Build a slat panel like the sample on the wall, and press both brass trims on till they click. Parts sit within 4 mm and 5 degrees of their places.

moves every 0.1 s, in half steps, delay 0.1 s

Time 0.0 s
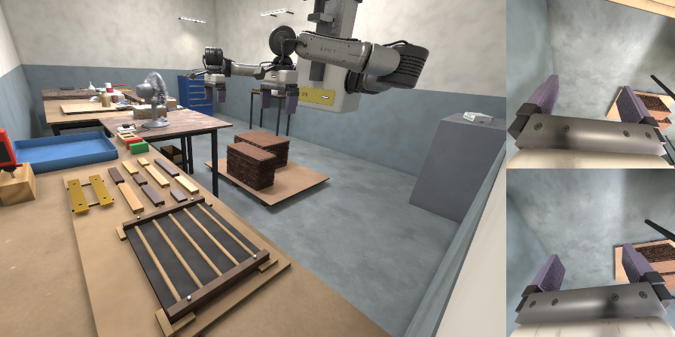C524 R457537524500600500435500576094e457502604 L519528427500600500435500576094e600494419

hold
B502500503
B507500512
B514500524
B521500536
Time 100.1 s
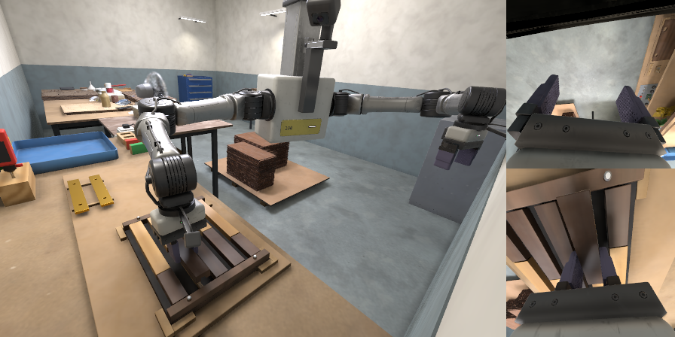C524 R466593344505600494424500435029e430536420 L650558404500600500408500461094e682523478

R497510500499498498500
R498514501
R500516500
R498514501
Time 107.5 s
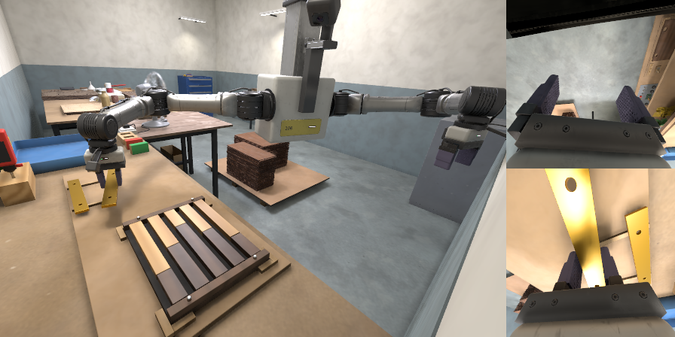C524 R398588404500600500407500462033e403536485 L650558404500600500408500461094e682523478

R592500433499536498500e503504433
R592498433499536498500e507502428
R592498433500538500500e511500423
R594500432500538500500e516500419
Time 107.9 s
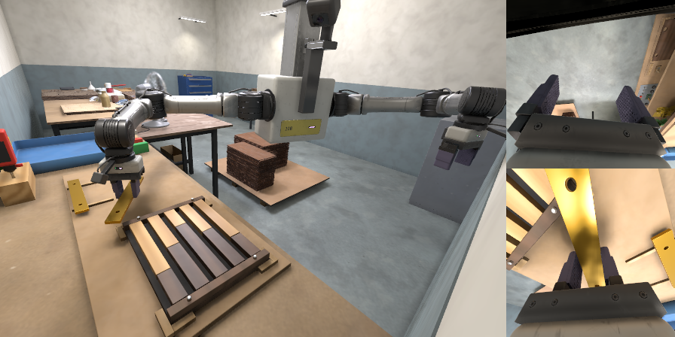C524 R418588389500600501401500488033e405536470 L650558404500600500408500461094e682523478

R594500432499538498500
R592500433499538498500
R592500433500538500500
R592500433500538500500
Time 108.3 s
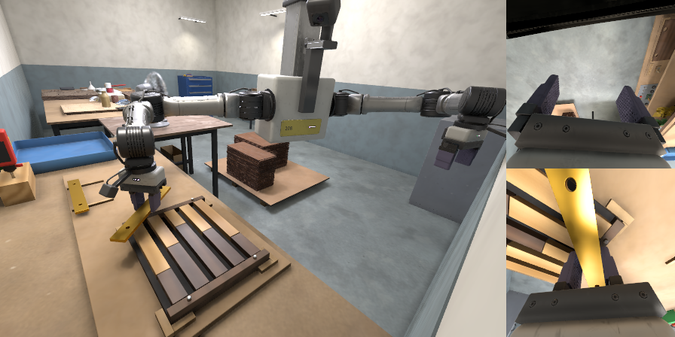C524 R438588375500600501401500516033e410535451 L650558404500600500408500461094e682523478

R592498433498538501500
R591498431498538501500
R592500433500538500500
R592500433499536498500
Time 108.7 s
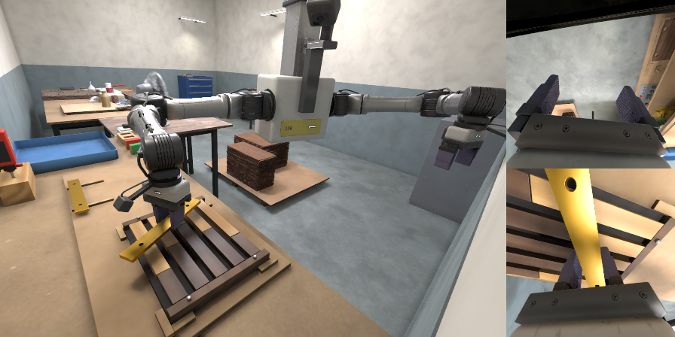C524 R460588359500600501411499546033e420535432 L650558404500600500408500461094e682523478

R594500432499534498500e564494419 Le500500500
R592500433500534500500e571492421
R592500433498532501500e576496425
R591504434498530501500e581500431
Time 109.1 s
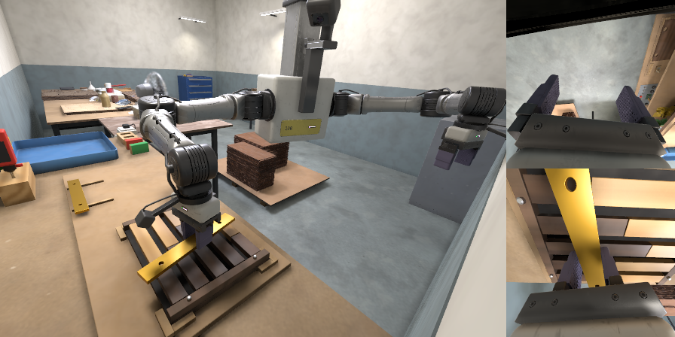C524 R477588346500600500423499564033e435534415 L650558404500600500408500461094e682523478

R579510442499524498500
R563514454499520498500
R539518472500514500500
R518520487
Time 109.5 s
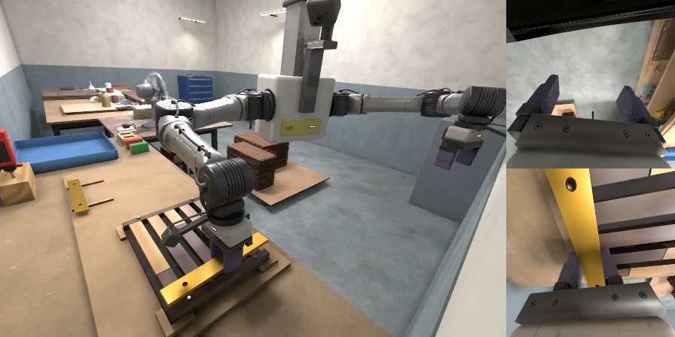C524 R492592336500600501434499576033e449536405 L650558404500600500408500461094e682523478

R505514496498502501500
hold
hold
hold
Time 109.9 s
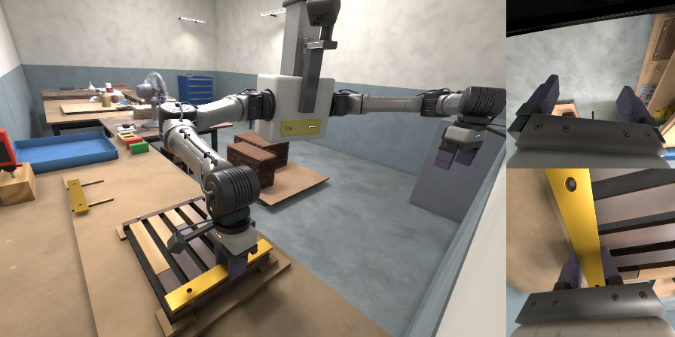C524 R492593336499600500435500576033e450537405 L650558404500600500408500461094e682523478

R499502498502500499500
R499508498
R499512498
R500512500
R500512500
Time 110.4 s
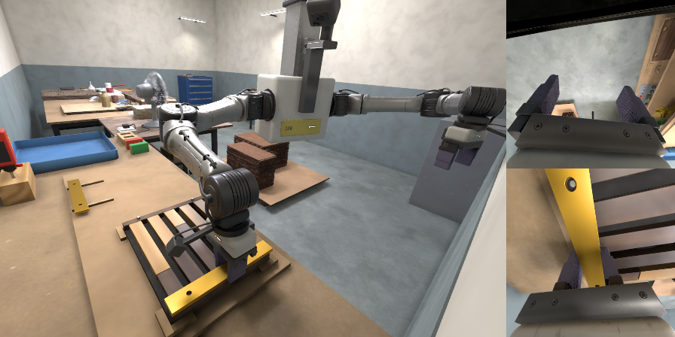C524 R492595335500600501435500576033e450538405 L650558404500600500408500461094e682523478

R500512500
R500514500
R500516500
R500524500
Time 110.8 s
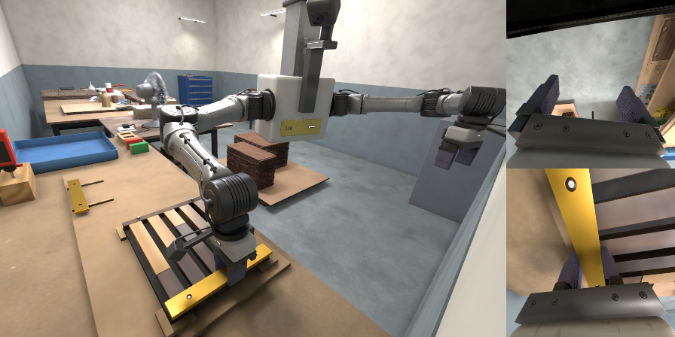C524 R492596335500600500435500576033e450538404 L650558404500600500408500461094e682523478

R501530502
R500530500
hold
R500522500
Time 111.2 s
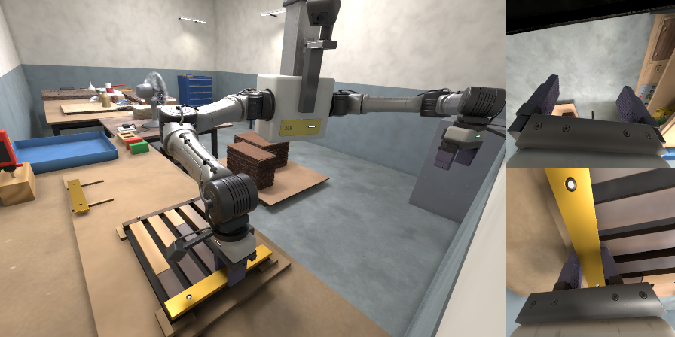C524 R492597335500600500435500576033e450538404 L650558404500600500408500461094e682523478

R500512500
R500502500
R500496500
R500494500
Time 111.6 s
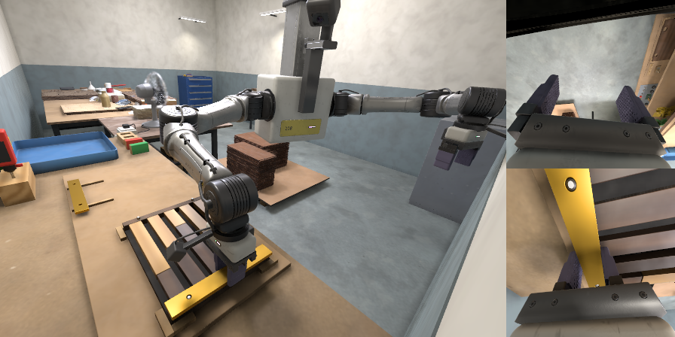C524 R492597335500600500435500576033e450539404 L650558404500600500408500461094e682523478

hold
hold
R499500498
hold
hold
hold
R499498498
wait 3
R499498498500500500513
R499500498
hold
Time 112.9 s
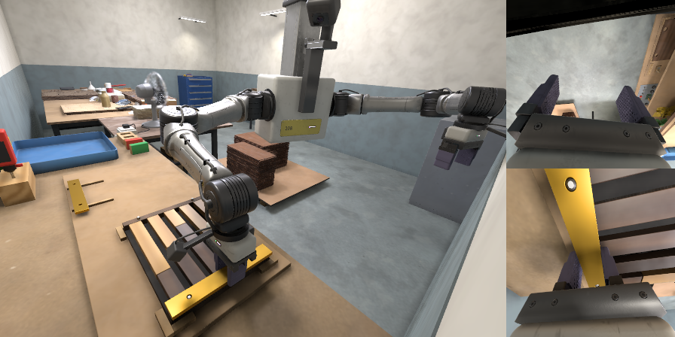C524 R492597335500600500435500576033e450539405 L650558404500600500408500461094e682523478

hold
hold
R501500502
hold
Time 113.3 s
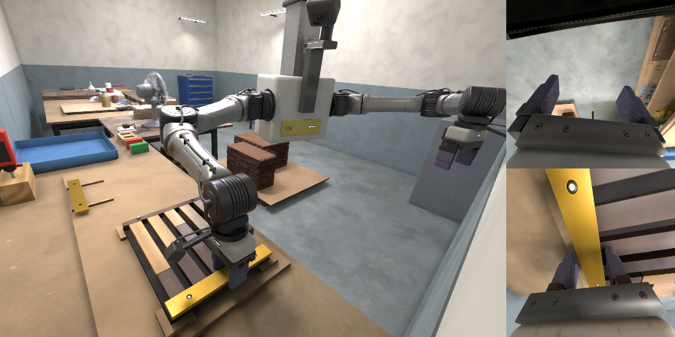C524 R492597335500600500435500576046e450539405 L650558404500600500408500461094e682523478

R497490502
R492474506
R470464517500494500500
R440462533500484500504
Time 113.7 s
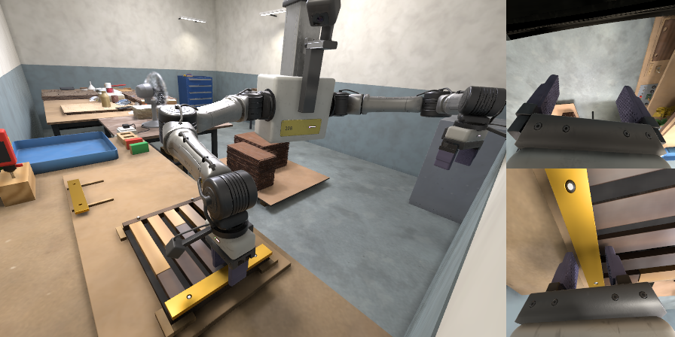C524 R491593336500600500435500576046e447537406 L650558404500600500408500461094e682523478

R415472549500476500500
R404486558500472500500
R401494557500470500500
R402498556500470500500
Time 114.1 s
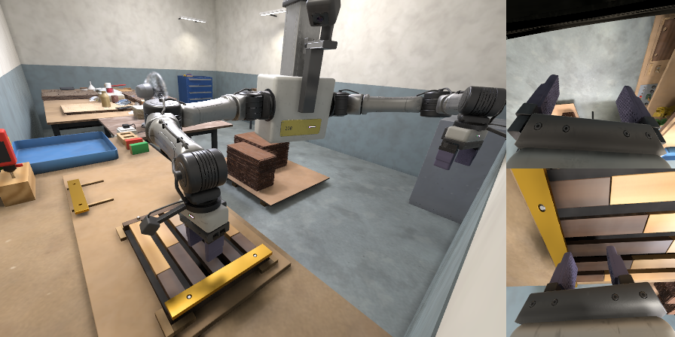C524 R472588347500600500422500563050e431536420 L650558404500600500408500461094e682523478

R404500558502468499500
R402502559502466499500
R401502557500466500500
R401500557500466500500
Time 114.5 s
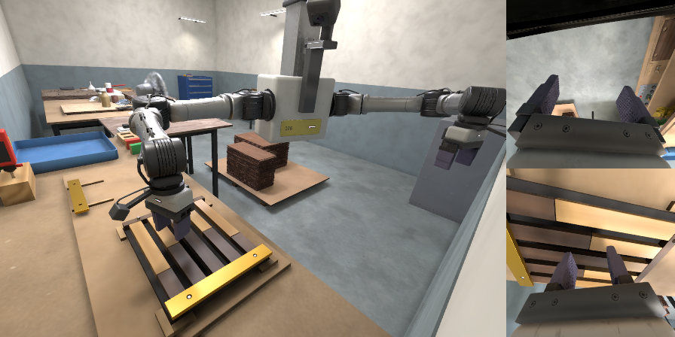C524 R451588359501600500409500542050e418535436 L650558404500600500408500461094e682523478

R401500557501464502500
R401500557501464502500
R402500559500462500500e468500575
R402500559500462500500e472504574 Le501504502
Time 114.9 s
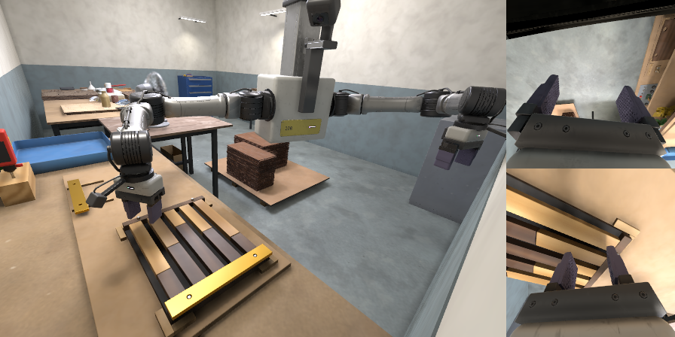C524 R430588371500600500401500517050e409535452 L650558404500600500408500461094e682523478

R401500557500464500500e477504571
R402500556500464500500e483500565
R401502557500462500500e485500561
R401500557500464500500e488500558
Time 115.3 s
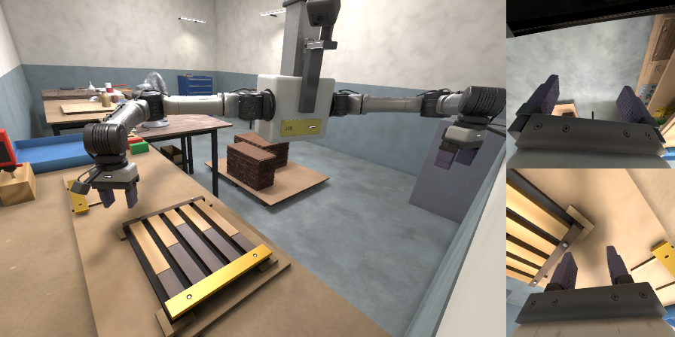C524 R409588384501600500401501490050e405535467 L650558404500600500408500461094e682524478

R399500558501464502500e492502550
R401500557501464502500
R404500558500466500500
R404500558500468500500
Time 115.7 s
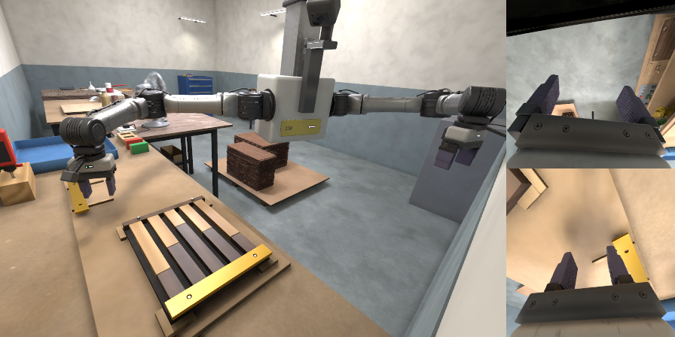C524 R385588398501600500408501461050e404535477 L650558404500600500408500461094e682524478

R401502557498468501500
R402506556498470501500
R413514551501472502500e501508512
R427524543501478502500
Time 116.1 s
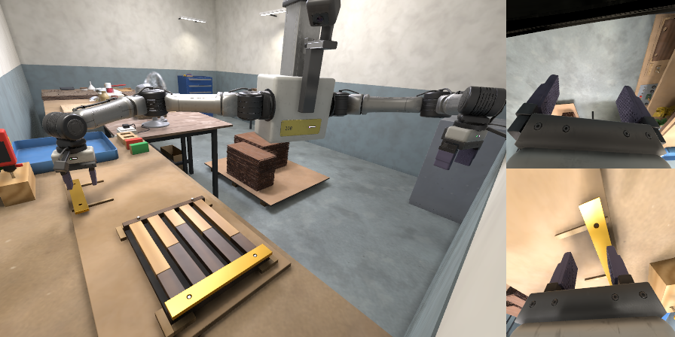C524 R367589408501600500417500444050e403535481 L650558404500600500408500461094e682524478

R451528528500484500500
R473526514500490500500
R491518504501494502500
hold
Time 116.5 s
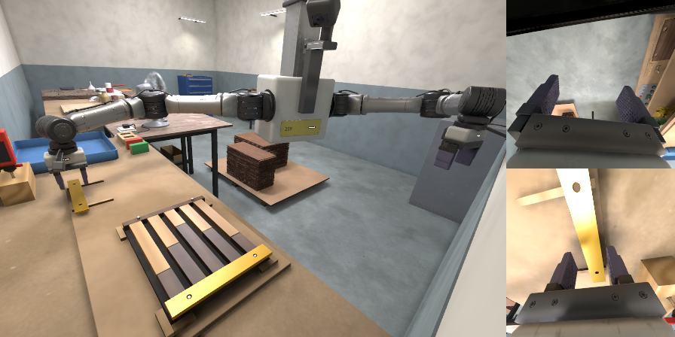C524 R358595414501600500424501435050e403537480 L650558404500600500408500461094e682524478

hold
hold
R500516500
R502532499497500500500
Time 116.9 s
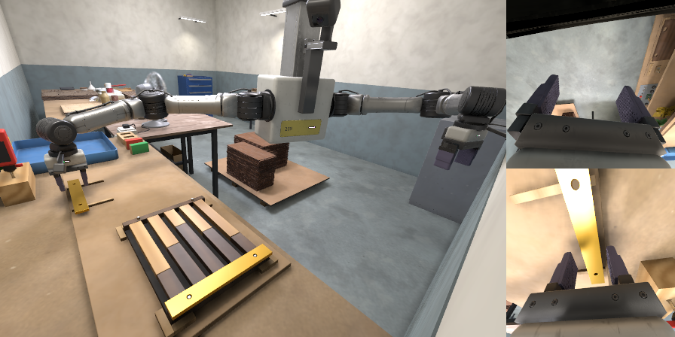C524 R358596414500600501424500435050e403537480 L650558404500600500408500461094e682524478

R502534499
R501526502
R500514500
hold
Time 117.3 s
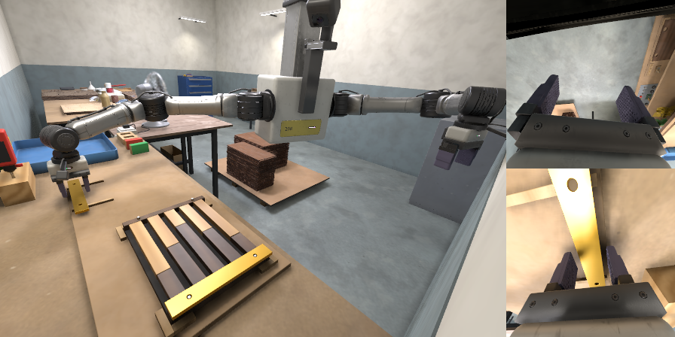C524 R358602414500600500424500435050e403539480 L650558404500600500408500461094e682524478

hold
R500500500500500500460
R500500500500500500460
R500500500500500500460
hold
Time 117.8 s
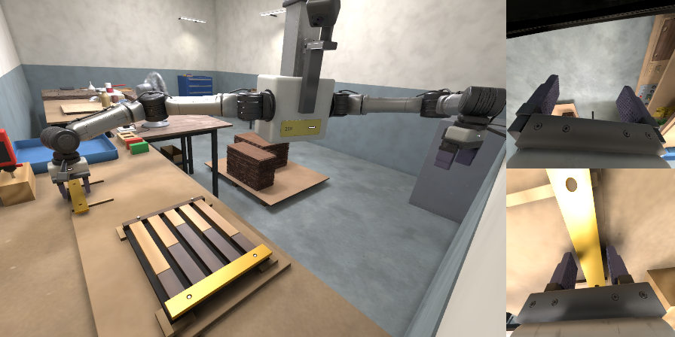C524 R358602414500600499424500435049e403539480 L650558404500600500408500461094e682524478

R500500500500500500460
R500500500500500500461
hold
hold
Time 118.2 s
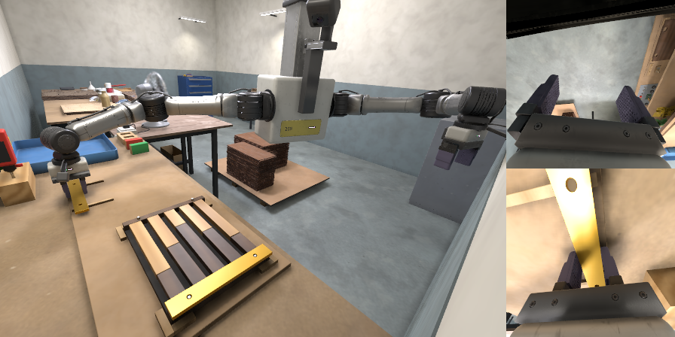C524 R358602414500600499424500435033e403539480 L650558404500600500408500461094e682524478

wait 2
R500486500
R503470500500502500500
R516450495500508500500
R536440491500514500500
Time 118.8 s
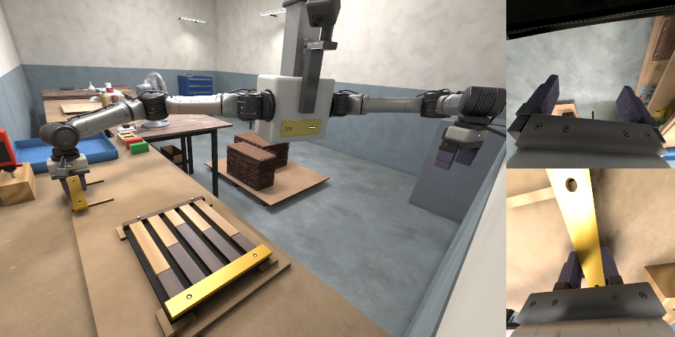C524 R360596413500600499422500437033e403537482 L650558404500600500408500461094e682524478

R557450486500524500500
R571470483502532499500e498494521
R576486482502536499500e502504513
R575494480500538500500e500502510
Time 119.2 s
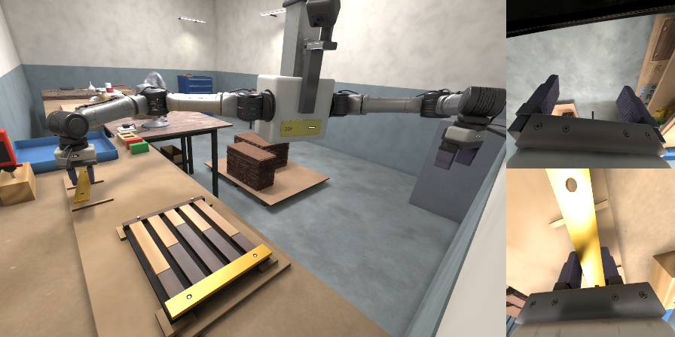C524 R373588410500600500411500455033e403535486 L650558404500600500408500461094e682524478

R570498481499538498500
R569500482499538498500
R567500483499538498500
R565500485500538500500
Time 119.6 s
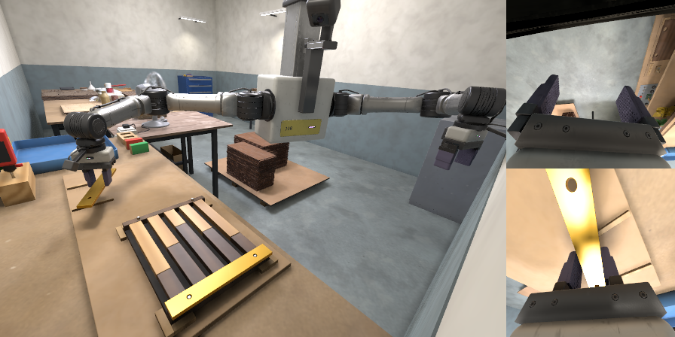C524 R388588406500600499402499481033e403535487 L650558404500600500408500461094e682524478

R564500483500538500500
R564500483500538500500
R563500484500538497500
R563498484500536497500e499504486
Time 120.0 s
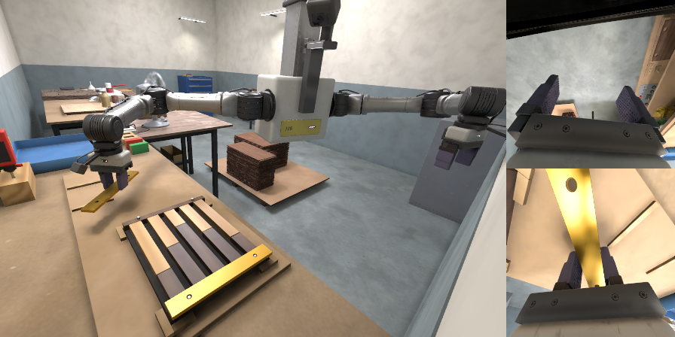C524 R404588403500600500401500513033e403534484 L650558404500600500408500461094e682524478

R564498483500536500500e499506481
R564500483500538500500e503506480
R564500483500538500500
R567500483500538500500
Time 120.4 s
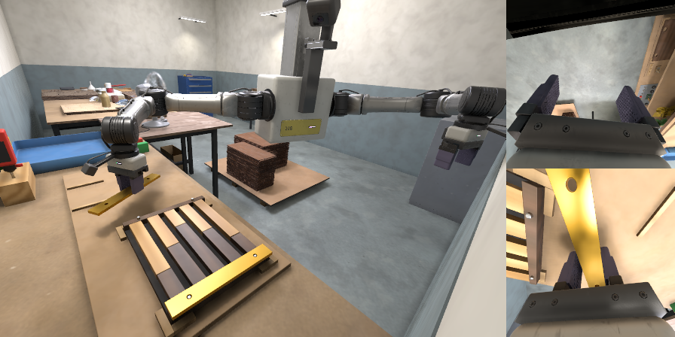C524 R416588399499600500407499536033e403535480 L650558404500600500408500461094e682524478

R567500483499538498500
R570500481499538498500
R573502482500538500500
R573506482500536500500
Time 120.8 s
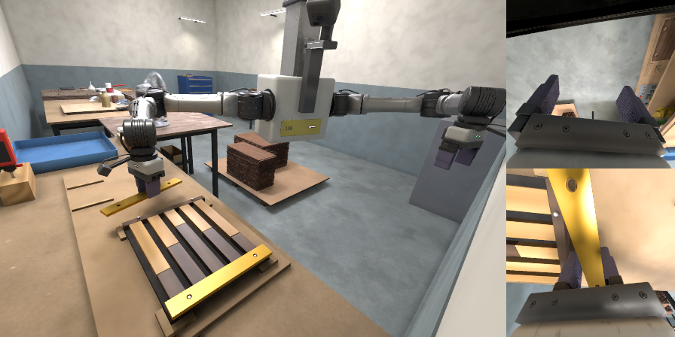C524 R431588396499600500421500561033e404534473 L650558404500600500408500461094e682524478

R565510485500532500500
R554514486499526498500
R533518491499518498500
R516518495500510500500
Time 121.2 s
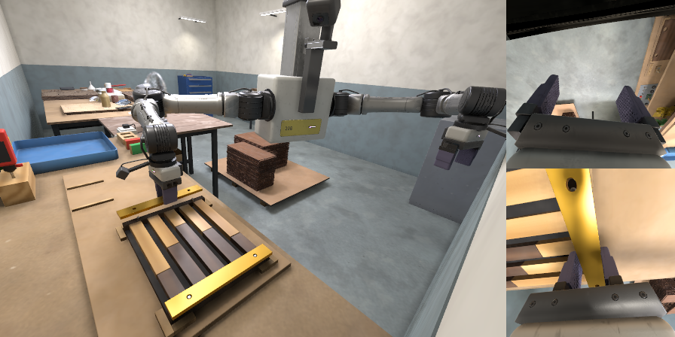C524 R442592393500600499434500576033e405534465 L650558404500600500408500461094e682524478

hold
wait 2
R500500500
hold
R500506500
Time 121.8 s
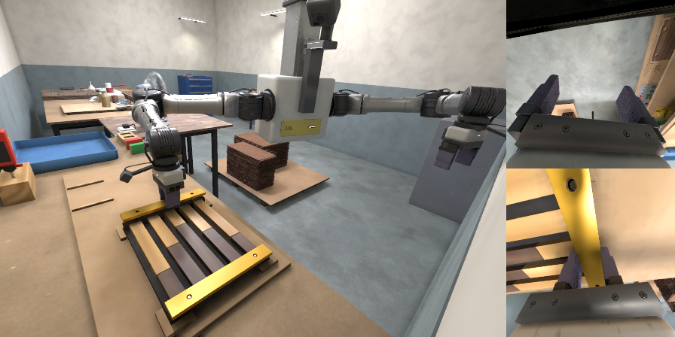C524 R443593393499600500435500576033e406534464 L650558404500600500408500461094e682524478

R500510500
R500512500
R500512500
R498512501
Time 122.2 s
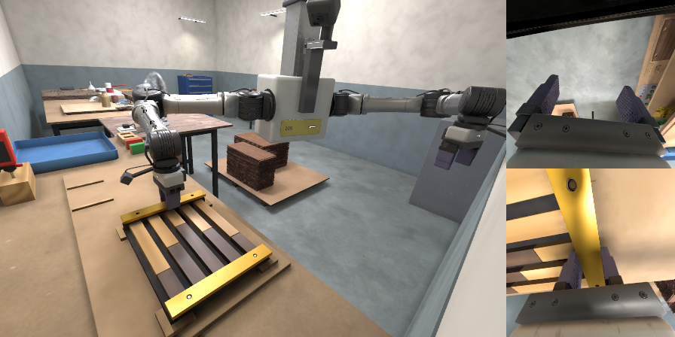C524 R443595393499600500435500576033e406534464 L650558404500600500408500461094e682524478

R498512501e499506498
R500514500e500506497
R498518501e499504496
R498524501e501500494
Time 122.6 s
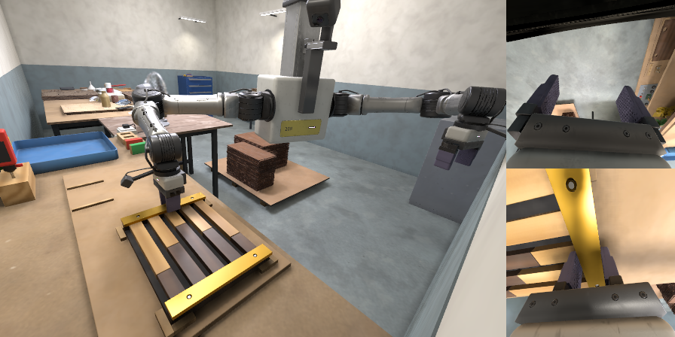C524 R443596392499600499435500576033e406535464 L650558404500600500408500461094e682524478

R500532503502500499500e500502493
R500532503e500502493
Re501502494
R500522503
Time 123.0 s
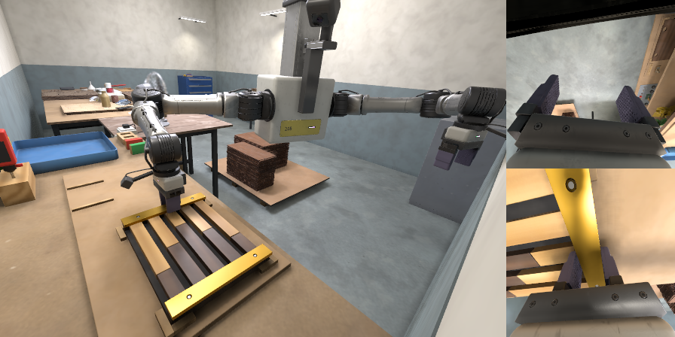C524 R443597392500600500435500576033e406535464 L650558404500600500408500461094e682524478

R500512503
R500502503
R500496503
R498494501
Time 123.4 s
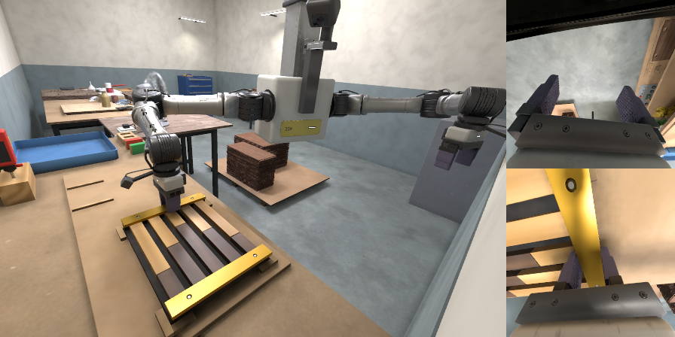C524 R443597392500600500435500576033e406535464 L650558404500600500408500461094e682524478

hold
R498494501
hold
R497500500
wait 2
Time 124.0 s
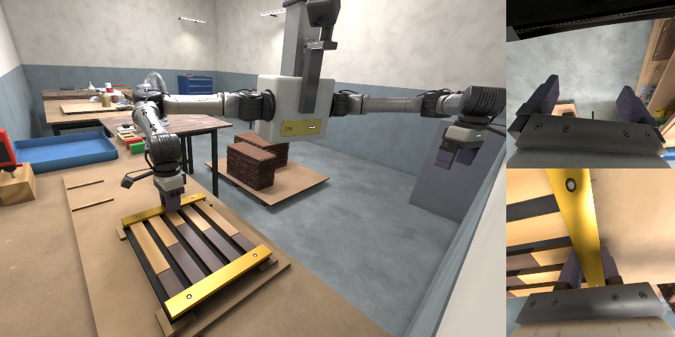C524 R443597393500600500435500576033e406535464 L650558404500600500408500461094e682524478

hold
R499500498500500500500
hold
hold
hold
R499500498500500500513
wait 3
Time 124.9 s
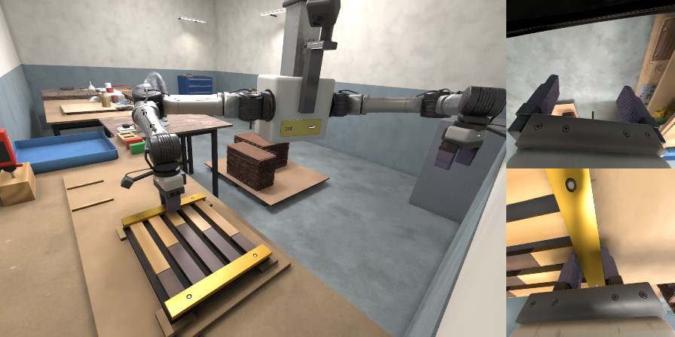C524 R443597393500600500435500576033e406535464 L650558404500600500408500461094e682524478

hold
R500500500
hold
R500490503
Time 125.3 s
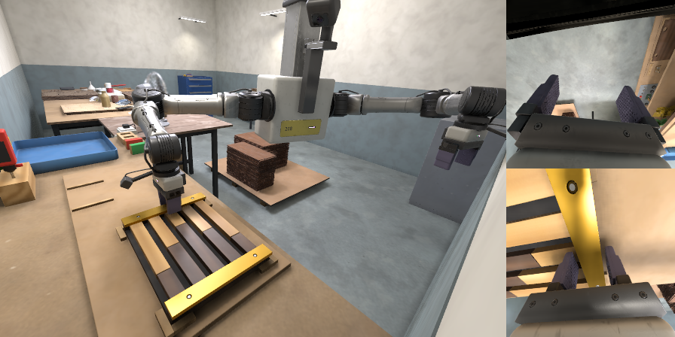C524 R443597392500600500435500576046e406535464 L650558404500600500408500461094e682524478

R500474503501500502540
R501450502500500500540
R501428502500500500539
R500412510
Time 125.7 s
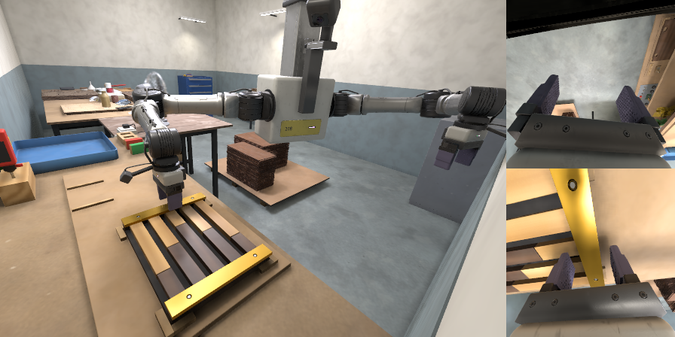C524 R443587393500600500435500576073e405534465 L650558404500600500408500461094e682524478

R504406522
R506420545e494504532
R511444569e492508550
R512470581e492506560
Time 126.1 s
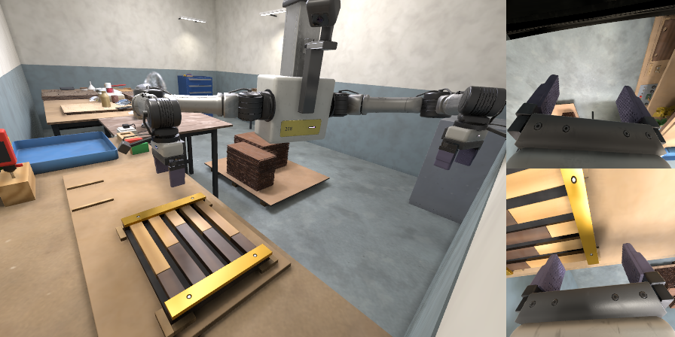C524 R444571400500600499435500576094e404535472 L650558404500600500408500461094e682524478

R511490576e494504559
R508500556
R506502535
R503500518
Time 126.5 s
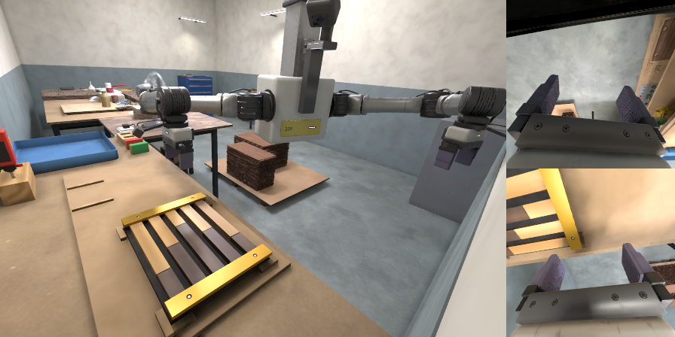C524 R446569414500600499435500576094e403535483 L650558404500600500408500461094e682524478

R501500509
hold
hold
hold
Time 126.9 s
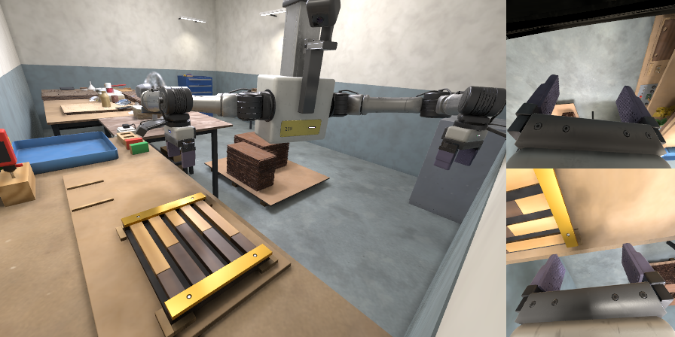C524 R446569415500600500435500576094e403535484 L650558404500600500408500461094e682524478

hold
hold
hold
hold
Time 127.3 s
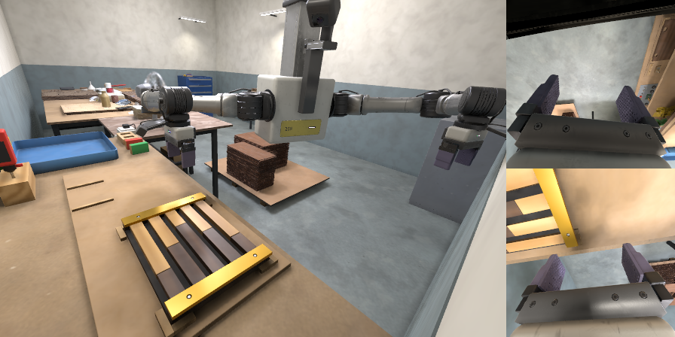C524 R446569415500600500435500576094e403535483 L650558404500600500408500461094e682524478

hold
hold
hold
hold
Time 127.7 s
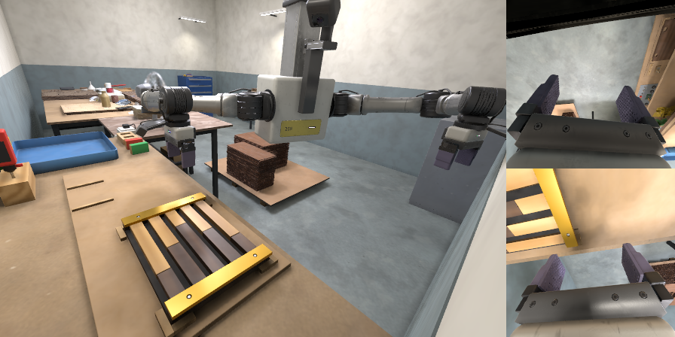C524 R446569415500600500435500576094e403535483 L650558404500600500408500461094e682524478

done
